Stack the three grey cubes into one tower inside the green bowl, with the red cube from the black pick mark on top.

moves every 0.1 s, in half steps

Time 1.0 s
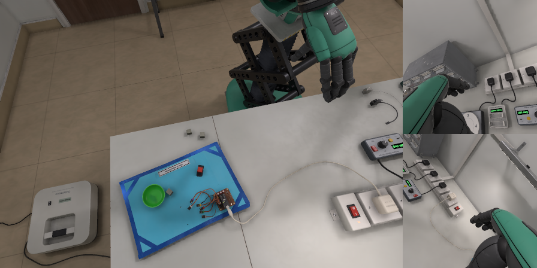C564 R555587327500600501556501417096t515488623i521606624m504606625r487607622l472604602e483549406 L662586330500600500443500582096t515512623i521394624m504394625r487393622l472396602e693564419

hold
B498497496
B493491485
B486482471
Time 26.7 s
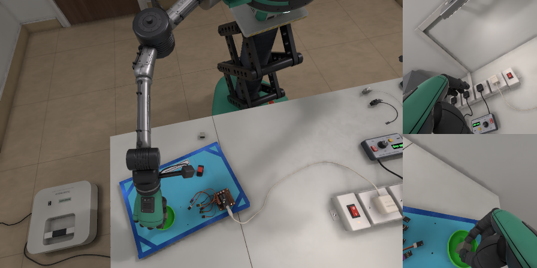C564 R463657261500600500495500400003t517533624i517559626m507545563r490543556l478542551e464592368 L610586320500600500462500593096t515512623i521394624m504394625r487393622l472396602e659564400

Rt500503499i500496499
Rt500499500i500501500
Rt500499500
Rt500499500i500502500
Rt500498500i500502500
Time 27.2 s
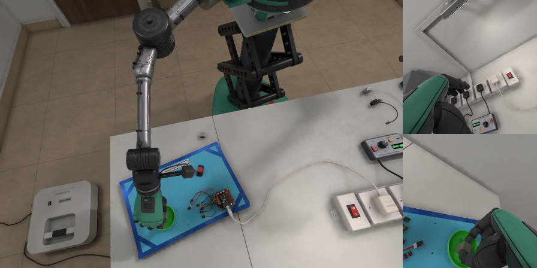C564 R463657261500600500495500400006t516531624i516561626m507545563r490543556l478542551e464592368 L610586320500600500462500593096t515512623i521394624m504394625r487393622l472396602e659564400

Rt500494500i500507500m500500502r500499501l500499501
Ri499507500m500497504r500499502
Rt499496500m500499507r500498506l500499504
Rt499499500m500500506r500499504l501497505
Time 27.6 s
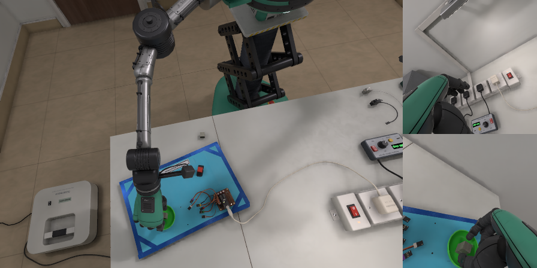C564 R463658261500600500495500400014t516526624i516567626m507543566r490542557l478541552e464592368 L610586320500600500462500593096t515512623i521394624m504394625r487393622l472396602e659564400

R500496502m500500503l501499506
R500480500m500500502r500498503
R500460504m499500502r500498503l500501503
R508450521m499501503r500499503l500500502
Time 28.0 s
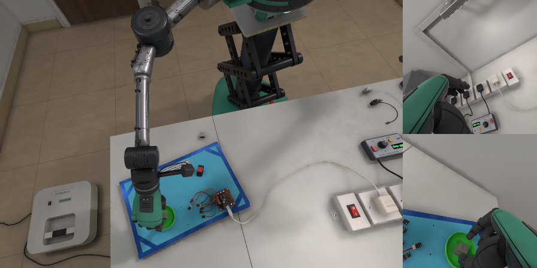C564 R464653261500600500495500400015t515525624i515568626m507543571r490539563l479540558e463590369 L610586320500600500462500593096t515512623i521394624m504394625r487393622l472396602e659564400

R516450543m500500502r500500502
R528468568m500500502
R538490589502500498500r500501501
R541502601m500501501r500501501
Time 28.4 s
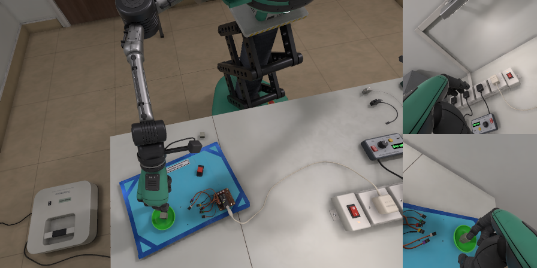C564 R469647275500600499494499400015t515526624i515569626m506543574r490540565l478539560e453584381 L610586320500600500462500593096t515512623i521394624m504394625r487393622l472396602e659564400

R541506603
R541506603
R541506601e478472564
R541506603504498498500
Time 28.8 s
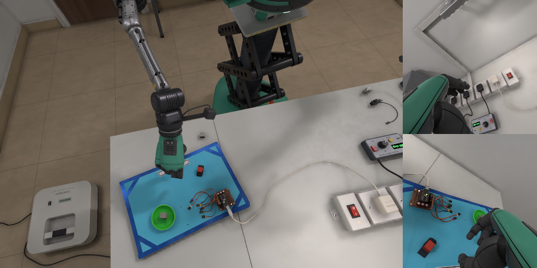C564 R477648297499600499494499400016t515525624i515569626m506544574r490540566l478539560e446576397 L610586320500600500462500593096t515512623i521394624m504394625r487393622l472396602e659564400

R541506603
R539508603
R539510599
R536524589
